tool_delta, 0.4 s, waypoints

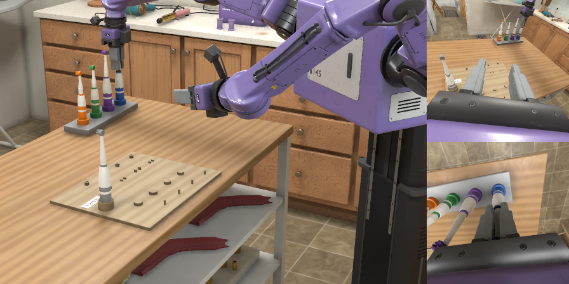R -302 591 2118, 0 100 0, 42 0 91, 13. L -51 460 1420, -56 25 79, 81 1 58, 42. Base. Camera 742, 0 37 93, 100 0 0

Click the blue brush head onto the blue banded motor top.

R500500512500500500494 L500499501500500500500 B500500500
